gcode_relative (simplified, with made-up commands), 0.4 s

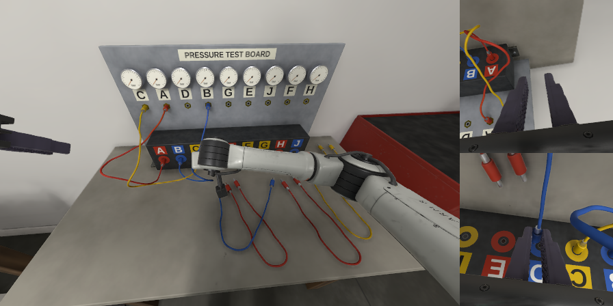R 558 14 70, 65 1 -76, -1 100 1, 14. L 442 369 263, 64 0 -77, 0 100 0, 26. Base. Head -4 42. Camera 154 -6 485, 74 -5 -67, -7 -100 0

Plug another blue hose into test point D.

T1 G91 G1 X0.9 Y10.1 Z-0.9 A-0.2 B0.2 C-0.1 S0.0
